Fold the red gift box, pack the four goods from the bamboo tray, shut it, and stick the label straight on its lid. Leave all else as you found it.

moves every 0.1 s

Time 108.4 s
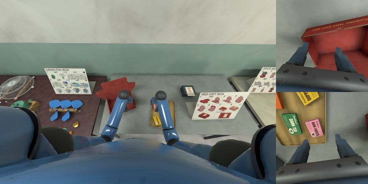C558 R539693343501598520400500503070e550648252 L474690343501598520400500505070e448648256

R524522517498498500500
R519518514498498500500
R511511508
hold
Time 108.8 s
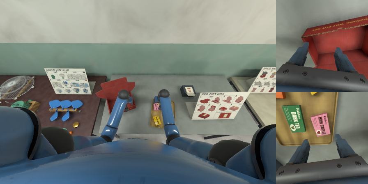C558 R546699347500599517400500501070e551647258 L474690342501598520400500505070e447648256

hold
hold
hold
hold
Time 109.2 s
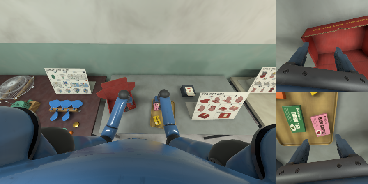C558 R546699348500598517400500501070e551647258 L474690343501598520400500505070e447648257

R500524497500497500495
R500545495500495500500
R500546497
R499536500
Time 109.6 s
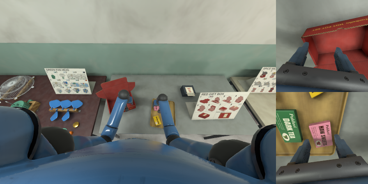C558 R546713346500599517400500497065e551647257 L474690342501598520400500505070e447648256

R499524501
R500514501500499500460
R500506500500499500460
R500503499500500500460
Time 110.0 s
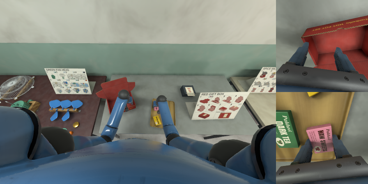C558 R546720347500598517400500496054e551647259 L474690343501598520400500505070e448648257

R500503499500500500490
R500503499500500501490
R500503499500500500490
hold
hold
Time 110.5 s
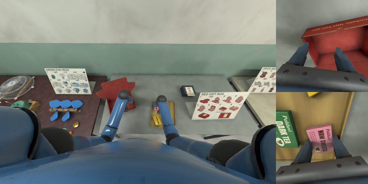C558 R546720347500598517400500496054e551647259 L474690343501598520400500505070e447648257

hold
hold
R500497499
R500488499
R500475498
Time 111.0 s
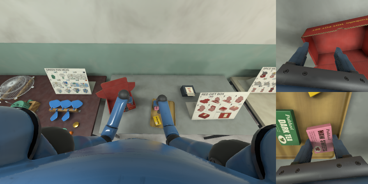C558 R546717347500598517400500496054e551647258 L474690342501598520400500505070e447648256

R500465496
R500461496
R502463496500501500500 L502501498499500500507
R511476497501503500500 L516503493495499498500
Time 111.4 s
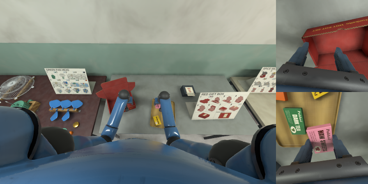C558 R546701345500598518400500496054e551648255 L474690342501598520400500505070e448648257

R522489497502506500500 L532506487491497497500
R530495497503508500500 L544507481487496498500
R535494497503510500500 L551507477484495498500
R537493496503510499500 L552507475484494498500
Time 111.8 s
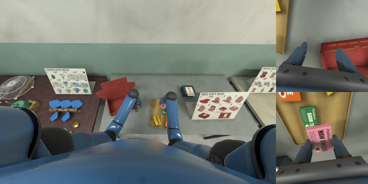C558 R560696343502598522400500510054e553648252 L495693333504600499400504497077e453647263

R537493496504510499500 L552508475485494499500
R536493496504510499500 L552508476486494500500
R536492495504510499500 L552507477488494499500
R536493495503510499500 L552508477490494499500
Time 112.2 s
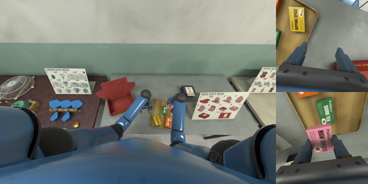C558 R576692341507596527403500525054e554648249 L518696322505598480401503487077e463644271

R536493496503510499500 L552508477491494499500
R535493496504510499500 L551507478492494499500
R533493496503509499500 L547507479493494499500
R526495497502508499500 L537505483495496500500
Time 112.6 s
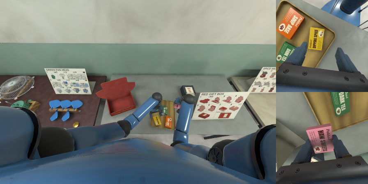C558 R591689340512595530408499538054e555648249 L538699313507595470402501478077e474639276

R519496498502506499500 L527503487496497500500
R510498499 L515502493
hold
hold
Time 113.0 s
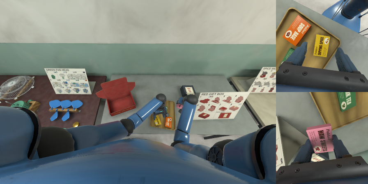C558 R595688339513594531409499542054e556648249 L544699310508594467403500477077e479636278

hold
hold
hold
R500501499
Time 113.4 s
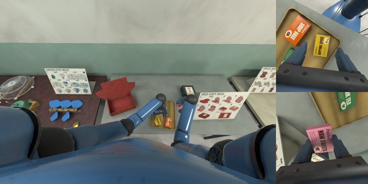C558 R595688339513594531409499542054e556648249 L544699310508594467403500476077e479636278

L500500500
L500500500499500500500
hold
hold
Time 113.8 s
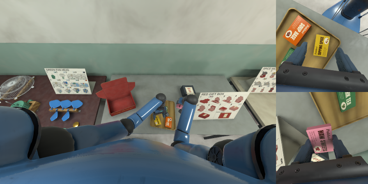C558 R595688339513594531409499542054e556648249 L544699311508594466403500476077e479636278

hold
L500523496501499500494
L499545492
L499546492
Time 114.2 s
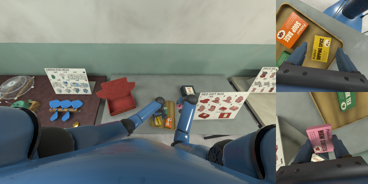C558 R595688339513594531409499542054e556648249 L544711308508594467403500476071e480636278

L501535495
L501524496
L500514498500500500460
L500506499500500500460
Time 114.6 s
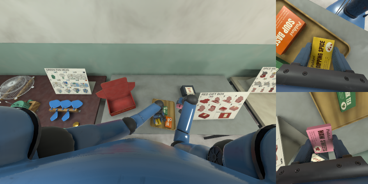C558 R595688339513594531409499542054e556648249 L544719307508594467403500476054e482634279

L500502499500500500460
L500502499500500500490
L500502500500500500490
L500502500501500500490
hold
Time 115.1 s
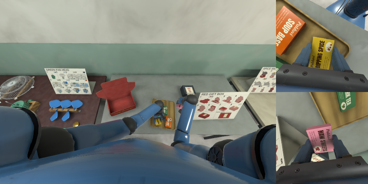C558 R595688339513594531409499542054e556648249 L544719307508594467403500476054e483634279

hold
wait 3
L500495500
L499487500
L499476502
